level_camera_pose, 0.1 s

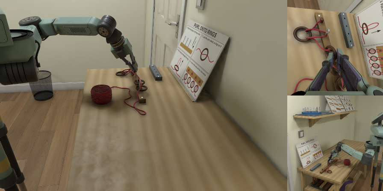R -37 375 971, 46 83 32, 89 -44 -12, 9. Base. Camera 462, 2 49 87, 100 -4 0
R491594493546583532589456488009 B500500500

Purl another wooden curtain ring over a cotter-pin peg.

R488594494556579523582443494000
